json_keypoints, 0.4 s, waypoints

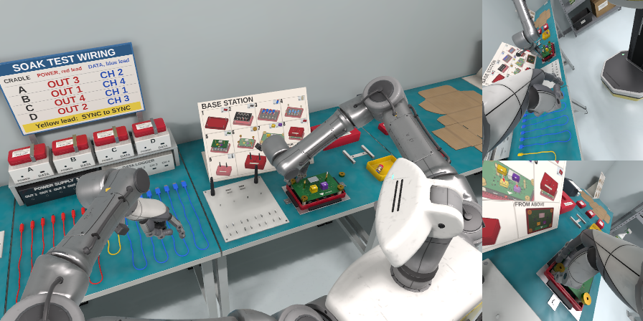R 642 -233 55, 0 -1 -100, 11 -99 1, 18, tips 16 32 134, 26 67 136, 7 65 136, -11 46 60. L 512 322 230, 0 14 -99, -6 99 14, 0, tips 27 -85 102, 31 -119 131, 6 -44 70, -11 -41 63. Base. Camera -113 455 998, 65 -40 -65, -54 -84 -1
{"right": {"points": [641.7, -232.9, 174.6, 639.6, -214.5, 54.5, 643.7, -252.4, 54.7], "thumb": [15.5, 31.9, 133.9], "index": [26.1, 67.1, 135.8], "middle": [6.6, 65.3, 135.7], "ring": [-10.8, 46.4, 59.9]}, "left": {"points": [512.1, 305.3, 349.1, 511.5, 332.4, 231.8, 512.8, 312.6, 228.9], "thumb": [27.2, -85.3, 102.3], "index": [31.2, -118.8, 130.9], "middle": [5.6, -43.6, 70.3], "ring": [-10.6, -41.1, 63.3]}, "base": [0.0, 0.0, 0.000]}

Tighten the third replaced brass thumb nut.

{"right": {"points": [641.3, -234.1, 175.2, 622.4, -221.0, 55.2, 660.4, -246.7, 55.2], "thumb": [14.8, 29.2, 133.9], "index": [26.1, 71.0, 135.8], "middle": [6.6, 71.1, 135.7], "ring": [-10.8, 45.4, 62.4]}, "left": {"points": [512.0, 304.8, 349.3, 511.5, 332.1, 232.0, 512.8, 312.3, 229.1], "thumb": [27.3, -85.5, 102.6], "index": [31.2, -119.0, 130.9], "middle": [6.3, -43.3, 69.6], "ring": [-10.5, -40.2, 64.1]}}
